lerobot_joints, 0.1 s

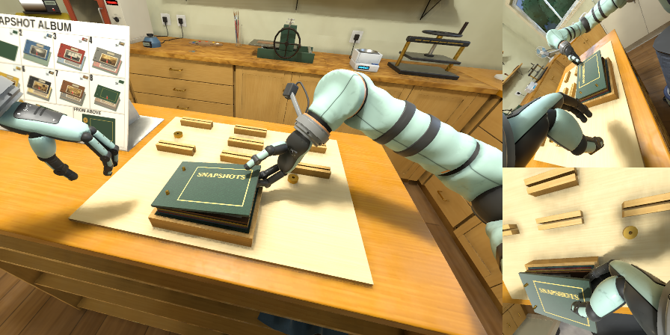R joints 88 65 -47 100 -84 95 -77, 512 -73 90, -26 95 -19, 3 -19 -98, 20, tips 12 20 104, 19 55 105, 5 51 103. L joints 89 76 -40 101 145 -95 3, 528 194 107, 0 0 -100, -23 97 0, 36, tips 13 -15 104, 20 -63 105, 6 -64 105. Torso joints 111. Base. Head -10 23. Camera 253 -15 336, 73 -16 -66, -17 -98 6
{"right_j1.pos": 88.3, "right_j2.pos": 65.4, "right_j3.pos": -47.0, "right_j4.pos": 100.5, "right_j5.pos": -84.4, "right_j6.pos": 95.1, "right_j7.pos": -76.6, "right_grip.pos": 25, "right_thumb_x.pos": 12.3, "right_thumb_y.pos": 20.4, "right_thumb_z.pos": 104.1, "right_index_x.pos": 19.1, "right_index_y.pos": 55.4, "right_index_z.pos": 105.0, "right_middle_x.pos": 4.8, "right_middle_y.pos": 51.5, "right_middle_z.pos": 103.3, "left_j1.pos": 88.7, "left_j2.pos": 76.3, "left_j3.pos": -40.0, "left_j4.pos": 101.3, "left_j5.pos": 144.6, "left_j6.pos": -95.4, "left_j7.pos": 2.7, "left_grip.pos": 44, "left_thumb_x.pos": 12.9, "left_thumb_y.pos": -15.3, "left_thumb_z.pos": 104.4, "left_index_x.pos": 19.7, "left_index_y.pos": -63.5, "left_index_z.pos": 105.5, "left_middle_x.pos": 5.6, "left_middle_y.pos": -63.8, "left_middle_z.pos": 105.2, "t1.pos": 111.1, "forward.pos": 0.0, "left.pos": 0.0, "turn_left.pos": 0.0, "pan.pos": -10.1, "tilt.pos": 23.1}

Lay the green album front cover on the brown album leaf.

{"right_j1.pos": 85.7, "right_j2.pos": 68.6, "right_j3.pos": -46.2, "right_j4.pos": 102.0, "right_j5.pos": -83.3, "right_j6.pos": 95.3, "right_j7.pos": -79.1, "right_grip.pos": 40, "right_thumb_x.pos": 12.4, "right_thumb_y.pos": 18.5, "right_thumb_z.pos": 104.0, "right_index_x.pos": 19.6, "right_index_y.pos": 59.4, "right_index_z.pos": 105.1, "right_middle_x.pos": 5.8, "right_middle_y.pos": 69.3, "right_middle_z.pos": 102.9, "left_j1.pos": 94.3, "left_j2.pos": 68.7, "left_j3.pos": -43.0, "left_j4.pos": 99.8, "left_j5.pos": 141.7, "left_j6.pos": -95.7, "left_j7.pos": 7.1, "left_grip.pos": 44, "left_thumb_x.pos": 13.1, "left_thumb_y.pos": -15.1, "left_thumb_z.pos": 104.4, "left_index_x.pos": 19.6, "left_index_y.pos": -63.5, "left_index_z.pos": 105.4, "left_middle_x.pos": 5.5, "left_middle_y.pos": -63.0, "left_middle_z.pos": 105.3, "t1.pos": 110.7, "forward.pos": -0.1, "left.pos": 0.0, "turn_left.pos": 0.0, "pan.pos": -10.0, "tilt.pos": 23.1}
